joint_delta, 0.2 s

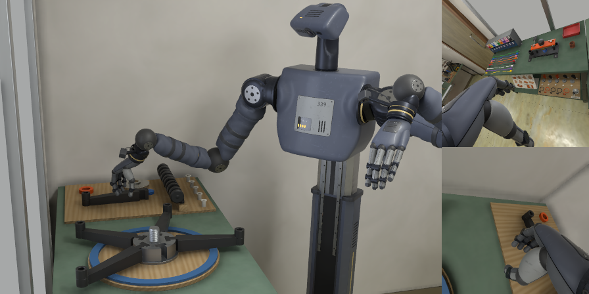R joints -4 31 32 106 2 -100 57, 359 -593 112, 0 9 -100, 9 -99 -9, 40, tips 15 21 124, 21 75 125, 4 77 125, -13 78 122, -28 80 109. L joints 43 71 -13 130 72 -97 42, 440 330 384, 0 0 -100, -100 0 0, 96, tips 15 12 123, 21 -106 124, 4 -106 125, -13 -107 122, -28 -104 102. Torso joints 775. Base. Camera 1683 735 796, -79 -55 -27, -57 82 2

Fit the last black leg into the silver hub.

R488511550442466510555506t500495501i500503501m500500501r500500500l500500500 L499500500501499501500500t500500500 B500500500
